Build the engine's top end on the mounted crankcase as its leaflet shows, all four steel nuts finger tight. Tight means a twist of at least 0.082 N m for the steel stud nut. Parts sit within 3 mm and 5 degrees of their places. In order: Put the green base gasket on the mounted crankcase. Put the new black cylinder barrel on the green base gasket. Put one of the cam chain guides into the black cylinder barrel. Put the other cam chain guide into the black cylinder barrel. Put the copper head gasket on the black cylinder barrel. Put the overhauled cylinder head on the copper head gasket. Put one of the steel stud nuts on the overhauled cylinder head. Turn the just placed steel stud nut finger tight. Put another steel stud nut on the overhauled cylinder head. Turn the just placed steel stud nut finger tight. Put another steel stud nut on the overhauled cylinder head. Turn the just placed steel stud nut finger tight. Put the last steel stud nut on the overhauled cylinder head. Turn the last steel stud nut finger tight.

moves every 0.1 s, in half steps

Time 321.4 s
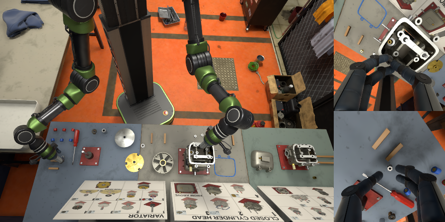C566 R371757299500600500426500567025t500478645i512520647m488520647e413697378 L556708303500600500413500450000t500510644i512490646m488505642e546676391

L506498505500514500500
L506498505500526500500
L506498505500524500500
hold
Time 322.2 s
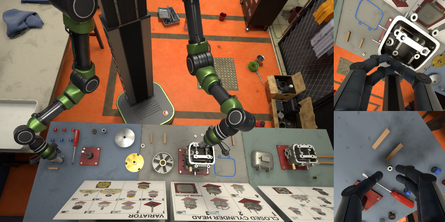C566 R371757299500600500426500567025t500478645i512520647m488520647e413697378 L556708303500600500407500463000t500510644i512490646m488505642e547674390

L506498505500530500500t500478489i500524488
L506498505
hold
hold
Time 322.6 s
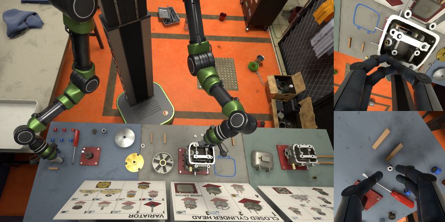C566 R371757299500600500426500567025t500478645i512520647m488520647e413697378 L556708303500600500403500475000t500511644i512490646m488505641e548673388

hold
L502498504
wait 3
L502498504
hold
hold
L502498504
Lt500484493i500518492m500506497
Lt500495498i500505498m500502499
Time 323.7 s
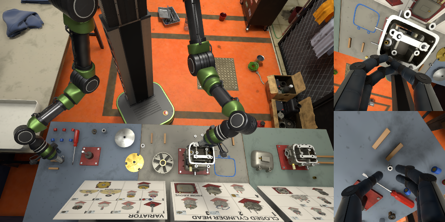C566 R371757299500600500426500567025t500478645i512520647m488520647e413697378 L556708303500600500403500475000t500511644i512490647m488505642e548672388

Lt500501500i500499500m500499500
Lt500502500i500498500m500498500
Lt500503500i500497500m500497500
Lt500504499i500496499m500494500
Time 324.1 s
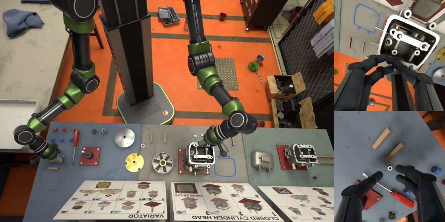C566 R371757299500600500426500567025t500478645i512520647m488520647e413697378 L556708304500600500403500475002t500514645i512487647m488502642e548672388

Lt500511500i500491499m500483502
Lt500509501m500480504
Lt500504501i500495500m500483504
hold
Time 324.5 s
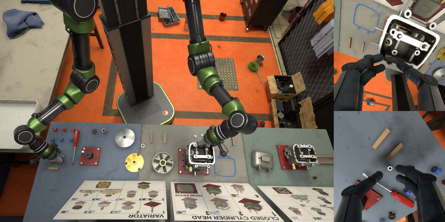C566 R371757299500600500426500567025t500478645i512520647m488520647e412697378 L556708303500600500403500475023t500523645i512479646m488485645e548672388

Lm500495501
hold
L500496503m500498500
L503486505
L505476507
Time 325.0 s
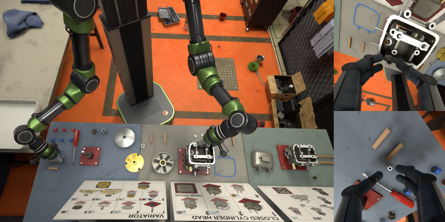C566 R371757299500600500426500567025t500478645i512520647m488520647e412697378 L556707304500600500403500475025t500522645i512479646m488480646e548672388

L505468507
L502468504
hold
L502488501
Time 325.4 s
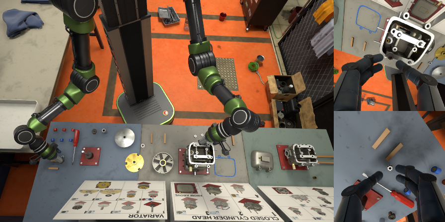C566 R371757299500600500426500567025t500478645i512520647m488520647e412697378 L557702304500600500403500475025t500522645i512479646m488479646e548671387

hold
hold
hold
L503498518496488499500
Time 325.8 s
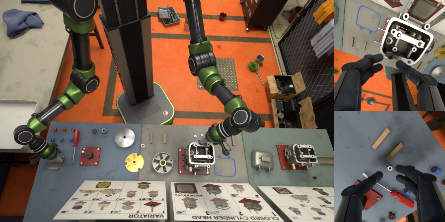C566 R371757299500600500426500567025t500478645i512520647m488520647e412697378 L557702304500600500403500475025t500522645i512479646m488479646e548671387

L508496535492474501500
L515496561486456501500
L518496579483440502500
L520500592482430500500
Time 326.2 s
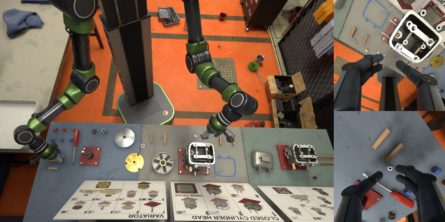C566 R371757299500600500426500567025t500478645i512520647m488520647e412697378 L559701313501600492414497450025t500522645i512479646m488479646e547681398

L520510592482426503500
L521534585483424504500
L520562573486424504500
L519598559491426505500
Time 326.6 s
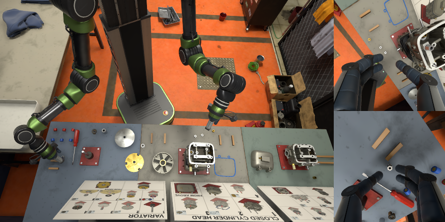C566 R371757299500600500426500567025t500478645i512520647m488520647e412697378 L563708327504599484445489417025t500522645i512479646m488479646e541694419

L517624545494432508500
L514640530499440507500
L512646520506448508500
L508644506512462507500
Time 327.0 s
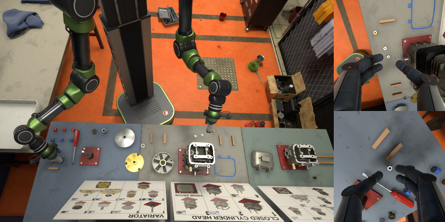C566 R371757299500600500426500567025t500478645i512520647m488520647e412697378 L565732332504599487478488403025t500522645i512479646m488479646e535699434

L504640495518474507500
L500630490521484506500
L500616490518490507500
L499590494512496505500
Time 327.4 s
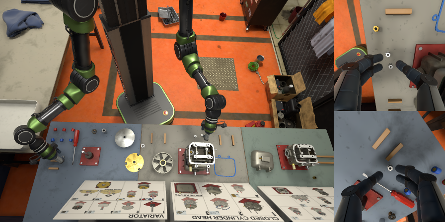C566 R371757299500600500426500567025t500478645i512520647m488520647e412697378 L565755330501600499488499401025t500522645i512479646m488479646e536698430

L500564500
L500536503
hold
hold
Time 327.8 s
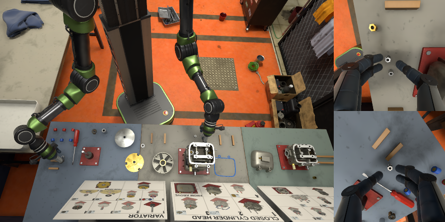C566 R371757299500600500426500567025t500478645i512520647m488520647e412697378 L565761330500600500488500401025t500522645i512479646m488479646e536697428

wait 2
L500502500
L500508500
L500510500
L500512500500502500500
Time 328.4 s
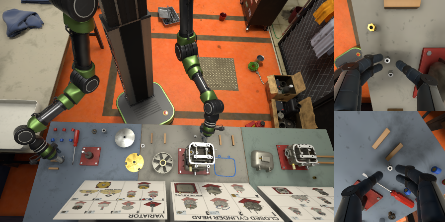C566 R371757299500600500426500567025t500478645i512520647m488520647e412697378 L565762330500600500488500401025t500522645i512479646m488479646e536697428

L499512502
L500512503
L500512503
L500512503
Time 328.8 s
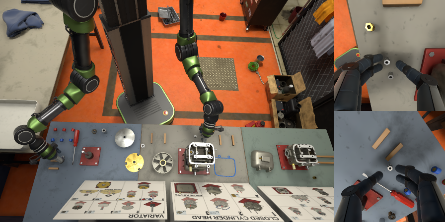C566 R371757299500600500426500567025t500478645i512520647m488520647e412697378 L565764330500600500487500401025t500522645i512479646m488479646e536697428

L502512501
L502510501
L502510501
L500510503
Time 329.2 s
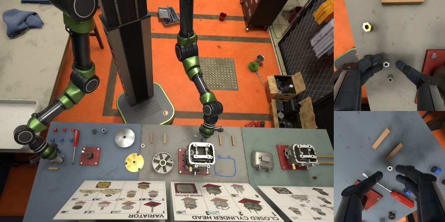C566 R371757299500600500426500567025t500478645i512520647m488520647e412697378 L565766330500600500487500401025t500521645i512479646m488479646e537697427

L500498503
Lt500501501
Lt500501501m500500501
hold
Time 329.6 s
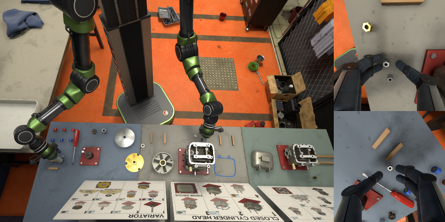C566 R371757299500600500426500567025t500478645i512520647m488520647e412697378 L565766330500600500487500401025t500521645i512479646m488479646e537697427

hold
Lt500502500
Lt500497500i500502501m500504500
L500502503t500494500i500504501m500506500
Li500505500
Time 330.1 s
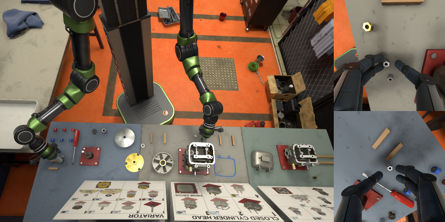C566 R371757299500600500426500567025t500478645i512520647m488520647e412697378 L565766330500600500487500401019t500518646i512481647m488483647e537697427

L502504504t500494500i500506500m500506500
Lt500494500i500506500m500506500
Lt500494500i500506500m500506500
Lt500494500i500506500m500506500
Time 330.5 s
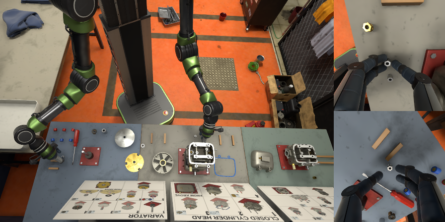C566 R371757299500600500426500567025t500478645i512520647m488520647e412697378 L565766330500600500487500401006t500512646i512488647m488489647e537697427

Lt500494500i500506500m500506500
L499502504t500494500i500506500m500506500
Lt500498499i500502499m500502499
Lt500495497i500504497m500504497
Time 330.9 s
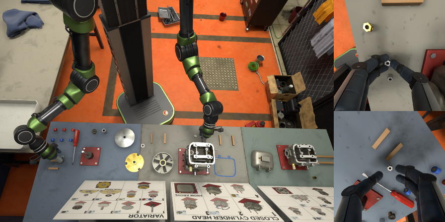C566 R371757299500600500426500567025t500478645i512520647m488520647e412697378 L565766330500600500487500401001t500510646i512491647m488492647e537697427

Lt500492496i500506497m500506497
Lt500492496i500506497m500506497
hold
hold
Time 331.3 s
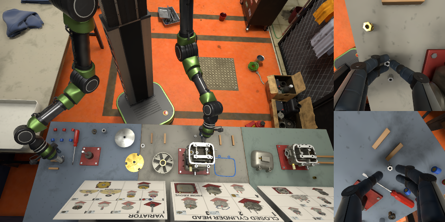C566 R371757299500600500426500567025t500478645i512520647m488520647e412697378 L565766330500600500487500401000t500509645i512492646m488492646e537697427

hold
L500492503
L502486501
L502478501
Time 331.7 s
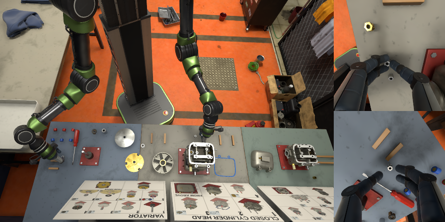C566 R371757299500600500426500567025t500478645i512520647m488520647e412697378 L565765330500600500487500401000t500509645i512491646m488492646e536697427

L502474501
L500476503
L500480503
L502486501
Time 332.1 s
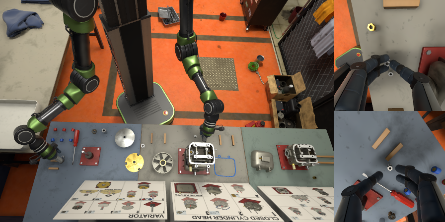C566 R371757299500600500426500567025t500478645i512520647m488520647e412697378 L565761330500600500487500401000t500509645i512491646m488492646e536697428

hold
hold
hold
L500484503497500500500
L501466506494500498500
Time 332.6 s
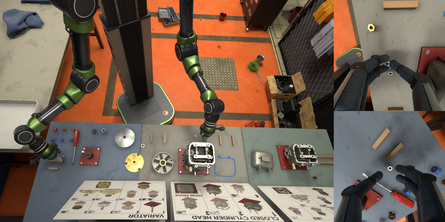C566 R371757299500600500426500567025t500478645i512520647m488520647e412697378 L565760330500600500487500401000t500509645i512491646m488492646e536697428

L501440508490498497500
L501418511487498497500
L501392508485498496500
L499374504484498494500
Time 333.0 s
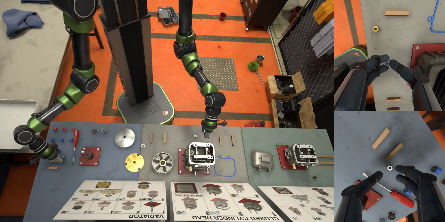C566 R371757299500600500426500567025t500478645i512520647m488520647e412697378 L565750331502600494488494401000t500509645i512491646m488492646e535699433

L498362496487498497500
L496358486488498498500
L495356478493498499500
L493360471
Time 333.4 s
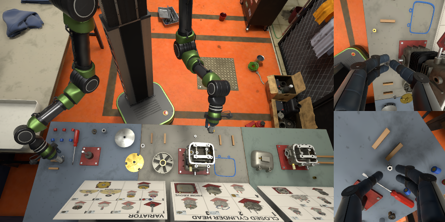C566 R371757299500600500426500567025t500478645i512520647m488520647e412697378 L565723328505599485489486402000t500508645i512491646m488492646e535698431

L489370457499498502500
L486386442503496503500
L484416422506496502500
L481444410510498503500
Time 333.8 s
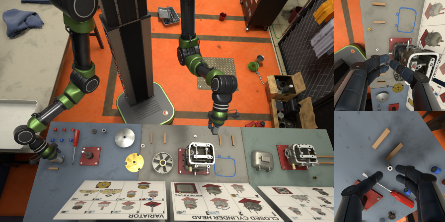C566 R371757299500600500426500567025t500478645i512520647m488520647e412697378 L563705321504599486491486401000t500508645i512491646m488492646e539693415

L479472403512498505500
L480486401512498505500
L481496404512498505500
L482500405512500505500
